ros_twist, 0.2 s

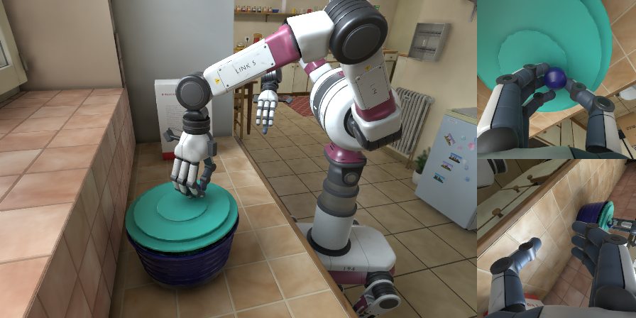R 359 -23 200, 11 73 -67, 10 66 74, 47, tips 0 -33 145, 23 31 147, 0 31 147, -23 31 147. L 548 411 197, 3 6 -100, -55 -83 -6, 26, tips 0 20 144, 23 -19 146, 0 -23 147, -23 -7 142. Camera 441 964 567, 1 -89 -46, -100 -3 2

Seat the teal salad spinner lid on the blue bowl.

right_twist: {linear: {x: 0.000, y: 0.000, z: 0.000}, angular: {x: 0.00, y: 0.00, z: 0.00}}
right_gripper: {position: 0.046}
right_thumb: {thumb_x: 0.000, thumb_y: 0.000, thumb_z: 0.000}
right_index: {index_x: 0.000, index_y: 0.000, index_z: 0.000}
right_middle: {middle_x: 0.000, middle_y: 0.000, middle_z: 0.000}
right_ring: {ring_x: 0.000, ring_y: 0.000, ring_z: 0.000}
left_twist: {linear: {x: 0.001, y: -0.001, z: -0.026}, angular: {x: -0.01, y: -0.01, z: -0.02}}
left_gripper: {position: 0.011}
left_thumb: {thumb_x: 0.000, thumb_y: 0.000, thumb_z: 0.000}
left_index: {index_x: 0.000, index_y: 0.000, index_z: 0.000}
left_middle: {middle_x: 0.000, middle_y: 0.000, middle_z: 0.000}
left_ring: {ring_x: 0.000, ring_y: 0.000, ring_z: 0.000}
